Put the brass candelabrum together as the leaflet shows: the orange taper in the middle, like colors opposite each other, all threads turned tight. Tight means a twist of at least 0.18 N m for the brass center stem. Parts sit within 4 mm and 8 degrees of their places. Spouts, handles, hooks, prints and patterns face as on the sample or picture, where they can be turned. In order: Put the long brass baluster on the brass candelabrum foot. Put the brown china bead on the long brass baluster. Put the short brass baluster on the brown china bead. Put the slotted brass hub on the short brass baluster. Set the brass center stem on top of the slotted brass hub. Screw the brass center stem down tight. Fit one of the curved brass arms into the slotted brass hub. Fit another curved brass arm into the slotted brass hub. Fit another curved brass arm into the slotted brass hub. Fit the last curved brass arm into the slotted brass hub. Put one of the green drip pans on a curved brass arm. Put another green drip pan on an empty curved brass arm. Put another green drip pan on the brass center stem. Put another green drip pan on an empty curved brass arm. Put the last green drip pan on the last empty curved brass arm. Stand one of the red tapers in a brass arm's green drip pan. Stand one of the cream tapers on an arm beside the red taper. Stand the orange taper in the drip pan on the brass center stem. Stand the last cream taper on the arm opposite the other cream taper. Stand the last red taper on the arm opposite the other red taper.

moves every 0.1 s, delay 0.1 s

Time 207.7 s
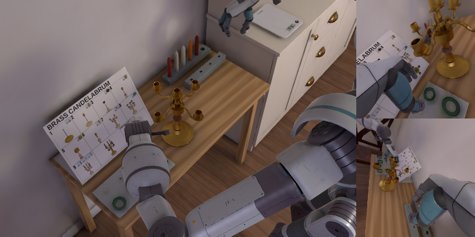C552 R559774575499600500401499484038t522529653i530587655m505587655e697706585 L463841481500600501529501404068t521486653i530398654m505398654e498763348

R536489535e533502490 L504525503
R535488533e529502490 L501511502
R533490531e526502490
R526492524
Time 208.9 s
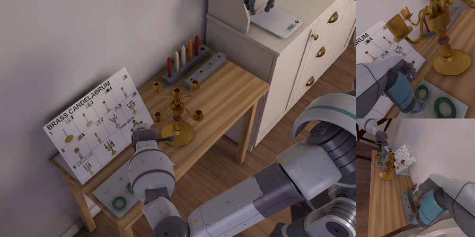C552 R584767598500600500401500485038t522529653i530587655m505587655e718707578 L466854483499600501531501405068t521486653i530398654m506398654e501770351

L499521500
L498522501501499499500
L499517500
L499510500
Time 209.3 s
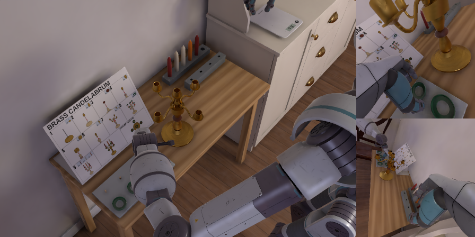C552 R584767598500600500401500485038t522529653i530587655m505587655e718708578 L466862483500600501532501405068t521486653i530398654m506398654e502773353

L501505500
L501504500
hold
hold
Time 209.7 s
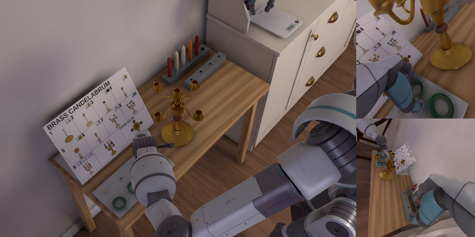C552 R584767598500600500401500485038t522529653i530587655m505587655e718707578 L466864483500600501532501405068t521486653i530398654m506398654e503774353

hold
L500502500
L500503500
L500500500
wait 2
